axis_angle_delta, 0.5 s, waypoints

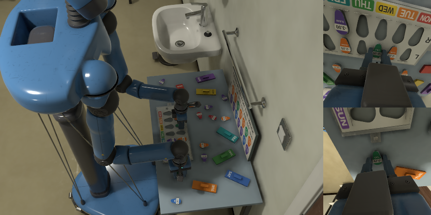R 343 -247 17, 0 0 -100, 100 8 0, 34. L 388 34 21, 0 0 -100, 1 100 0, 27. Base. Camera 243 -975 1440, 3 62 -78, 99 -10 -4

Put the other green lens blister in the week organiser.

right position: 0.0 0.1 1.1; rotation: 0.01 -0.09 1.00 0.2; gripper: 2.3
left position: 0.0 0.0 1.0; gripper: 4.2
base: 0.0 0.0 0.0
